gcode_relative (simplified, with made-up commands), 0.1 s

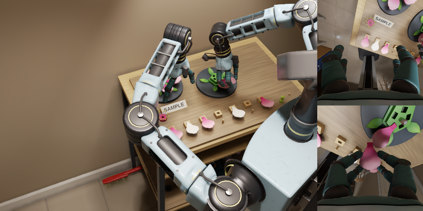R 452 -291 123, -30 -11 -95, 37 -93 -1, 30, tips 19 -23 131, 19 23 131, -19 24 130, -19 -24 130. L 488 -21 255, 0 0 -100, 0 -100 0, 112, tips 19 66 131, 19 -66 131, -19 -66 131, -19 66 131. Base. Camera -89 569 1132, 48 -43 -76, -67 -74 -1

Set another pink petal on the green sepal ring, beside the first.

T1 G91 G1 X10.8 Y-15.8 Z-2.6 A-0.1 B0.2 C6.2 S15.2
